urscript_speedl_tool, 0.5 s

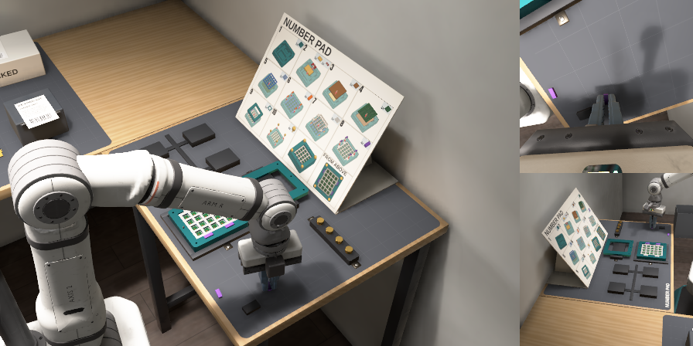R 19 961 701, -1 100 0, 96 1 27, 7. Camera 985, 0 69 73, 100 0 0

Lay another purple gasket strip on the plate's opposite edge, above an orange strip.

speedl(in_tool([0.150, -0.045, -0.084, -0.03, 0.11, 0.79]), a=5)
rq_move(255)
